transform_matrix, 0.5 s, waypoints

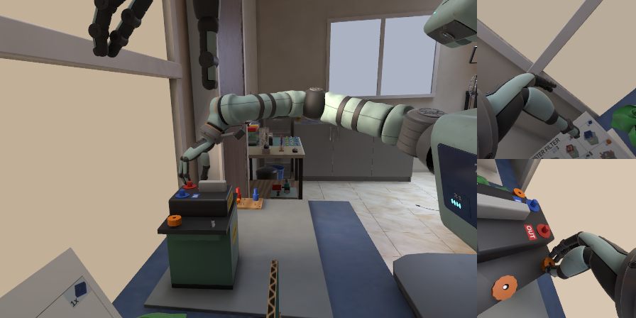R 644 -178 199, 0 0 -100, 84 54 0, 14, tips 12 26 105, 20 53 105, 6 52 105. L 537 239 445, 34 0 -94, -94 0 -34, 81, tips 13 10 103, 18 -89 104, 3 -90 105. Base. Camera 426 501 413, 15 -96 -22, -99 -15 -4
right matrix: -0.536 0.844 -0.004 0.644 0.844 0.536 0.005 -0.178 0.006 -0.001 -1.000 0.199; gripper: 0.014; thumb: 0.012 0.026 0.105; index: 0.020 0.053 0.105; middle: 0.006 0.052 0.105
left matrix: -0.001 -0.941 0.339 0.537 -1.000 0.001 0.000 0.239 -0.001 -0.339 -0.941 0.445; gripper: 0.081; thumb: 0.013 0.010 0.103; index: 0.018 -0.089 0.104; middle: 0.003 -0.090 0.105
base: 0.000 0.000 0.000

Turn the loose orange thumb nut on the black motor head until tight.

right matrix: 0.534 0.846 -0.006 0.644 0.846 -0.534 0.002 -0.177 -0.001 -0.006 -1.000 0.194; middle: 0.005 0.053 0.105
left matrix: -0.001 -0.941 0.339 0.538 -1.000 0.001 0.001 0.240 -0.002 -0.339 -0.941 0.445
